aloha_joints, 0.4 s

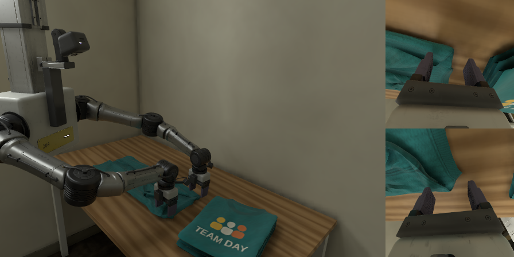R joints 72 10 -88 69 76 -83 2, 576 0 51, -4 2 -100, 85 -53 -4, 71. L joints 79 16 -99 47 90 -76 -91, 678 179 48, -4 2 -100, 85 -53 -4, 66. Torso joints 279. Base. Camera 890 -899 690, -21 93 -29, 97 23 3
[1.375, 0.284, -1.727, 0.812, 1.576, -1.332, -1.582, 0.70, 1.256, 0.171, -1.530, 1.208, 1.326, -1.451, 0.028, 0.76, 0.279, 0.000, 0.000, 0.000]

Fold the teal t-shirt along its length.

[1.322, 0.225, -1.720, 0.685, 1.569, -1.316, -1.645, 0.70, 1.207, 0.148, -1.533, 1.130, 1.311, -1.404, -0.022, 0.76, 0.279, 0.000, 0.000, 0.000]
